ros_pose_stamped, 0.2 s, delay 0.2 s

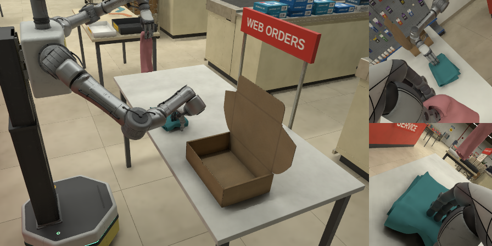R 609 -223 824, -2 21 -98, -7 98 21, 67, tips 12 9 134, 25 92 135, 7 92 135, -11 94 132. L 621 297 1148, 0 0 -100, -1 100 0, 5, tips 17 -43 134, 24 -64 135, 6 -64 135, -11 -59 131. Base. Camera 32 -1514 1696, 37 77 -52, 91 -41 3
right_pose: {position: {x: 0.6089, y: -0.2225, z: 0.8245}, orientation: {x: 0.037, y: -0.994, z: -0.104, w: 0.004}}
right_gripper: {position: 0.0667}
right_thumb: {thumb_x: 0.0118, thumb_y: 0.0094, thumb_z: 0.1340}
right_index: {index_x: 0.0249, index_y: 0.0923, index_z: 0.1355}
right_middle: {middle_x: 0.0066, middle_y: 0.0924, middle_z: 0.1352}
right_ring: {ring_x: -0.0112, ring_y: 0.0936, ring_z: 0.1315}
left_pose: {position: {x: 0.6211, y: 0.2973, z: 1.1479}, orientation: {x: -0.003, y: 1.000, z: 0.002, w: 0.000}}
left_gripper: {position: 0.0051}
left_thumb: {thumb_x: 0.0173, thumb_y: -0.0427, thumb_z: 0.1337}
left_index: {index_x: 0.0244, index_y: -0.0644, index_z: 0.1352}
left_middle: {middle_x: 0.0059, middle_y: -0.0636, middle_z: 0.1352}
left_ring: {ring_x: -0.0109, ring_y: -0.0586, ring_z: 0.1312}
base: {forward: 0.0000, left: 0.0000, turn_left: 0.000}

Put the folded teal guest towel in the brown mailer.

right_pose: {position: {x: 0.6088, y: -0.2226, z: 0.8234}, orientation: {x: 0.037, y: -0.994, z: -0.105, w: 0.004}}
right_gripper: {position: 0.0562}
right_thumb: {thumb_x: 0.0128, thumb_y: 0.0144, thumb_z: 0.1340}
right_index: {index_x: 0.0249, index_y: 0.0864, index_z: 0.1355}
right_middle: {middle_x: 0.0066, middle_y: 0.0874, middle_z: 0.1352}
right_ring: {ring_x: -0.0112, ring_y: 0.0875, ring_z: 0.1315}
left_pose: {position: {x: 0.6216, y: 0.2970, z: 1.1477}, orientation: {x: -0.003, y: 1.000, z: 0.002, w: 0.000}}
left_gripper: {position: 0.0002}
left_thumb: {thumb_x: 0.0193, thumb_y: -0.0607, thumb_z: 0.1267}
left_index: {index_x: 0.0231, index_y: -0.0540, index_z: 0.1316}
left_middle: {middle_x: 0.0057, middle_y: -0.0575, middle_z: 0.1327}
left_ring: {ring_x: -0.0109, ring_y: -0.0592, ring_z: 0.1310}
